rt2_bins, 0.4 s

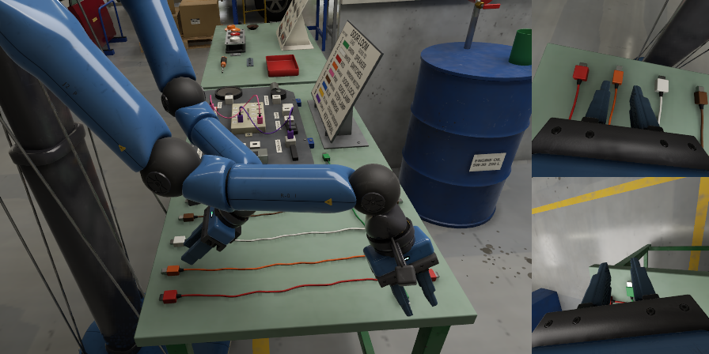R 698 -303 101, 41 -14 -90, -89 -28 -36, 32. L 267 -184 59, -68 -13 -72, -18 98 0, 32. Base. Camera 521 -730 634, -13 82 -56, 99 13 -4

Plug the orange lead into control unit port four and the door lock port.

0 128 128 128 128 128 128 168 115 124 116 126 143 129 168 128 128 128
